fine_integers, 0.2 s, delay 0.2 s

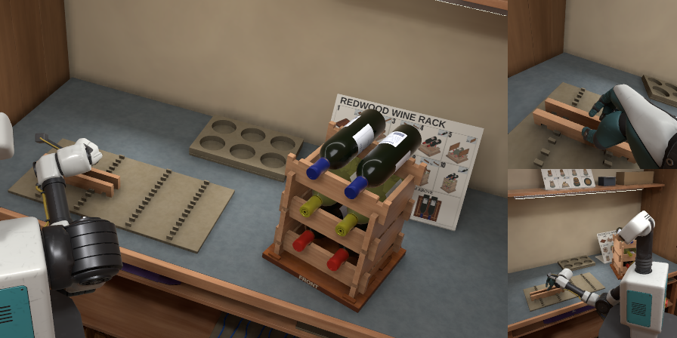R 687 -233 83, 43 21 -88, 75 -62 22, 11, tips 15 28 124, 15 65 125, 6 44 74, -10 40 66, -22 39 60. Base. Camera -849 -80 1262, 72 -33 -61, -34 -93 10
68728,-23254,8314,27196,13643,7700,1131,1505,2830,12429,1517,6543,12493,634,4381,7414,-991,4002,6590,-2166,3906,5970,0,0,0

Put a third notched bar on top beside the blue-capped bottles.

68667,-23264,5578,27270,13743,7656,1129,1504,2830,12430,1492,6577,12493,628,4380,7403,-994,3933,6581,-2147,3905,5981,-2,-8,2
